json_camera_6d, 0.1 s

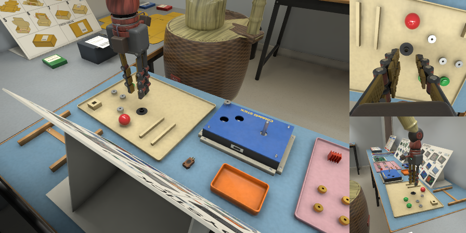R -110 -84 642, 3 75 66, -91 -26 33, 31. Camera 457, -1 -75 -66
{"arm": {"position": [-0.110, -0.084, 0.642], "rotation": [-0.417, 0.610, -0.674, -0.908, -0.258, 0.329], "gripper": 0.031}}

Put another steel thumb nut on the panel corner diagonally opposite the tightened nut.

{"arm": {"position": [-0.152, -0.073, 0.655], "rotation": [-0.055, 0.661, -0.749, -0.998, -0.028, 0.049], "gripper": 0.031}}
